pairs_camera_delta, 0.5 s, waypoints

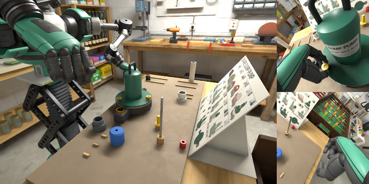R -140 -14 336, 3 90 44, 94 13 -32, 14, tips 18 26 107, 17 68 108, 7 43 74, -10 41 66, -22 39 60. L -30 -30 855, 10 96 28, -98 5 17, 15, tips 16 -29 124, 25 -59 126, 7 -58 125, -10 -40 63, -21 -40 57. Base. Camera 1254, -3 -90 -43

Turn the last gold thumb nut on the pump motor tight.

R: grip=+1 thumb thumb_x=+0 thumb_y=+0 thumb_z=+0 index index_x=+0 index_y=+0 index_z=+0 middle middle_x=+0 middle_y=+0 middle_z=-1 ring ring_x=+0 ring_y=+0 ring_z=+0 little little_x=+0 little_y=+0 little_z=+0 | L: position x=-1 y=+0 z=-2 rotation rx=+0.8 ry=+21.8 rz=+10.6 grip=-14 thumb thumb_x=+2 thumb_y=-33 thumb_z=-14 index index_x=-6 index_y=+19 index_z=-9 middle middle_x=-1 middle_y=+15 middle_z=-8 ring ring_x=+0 ring_y=-1 ring_z=-5 little little_x=+0 little_y=-1 little_z=-4 | base forward=+0 left=+0 turn_left=+0.0
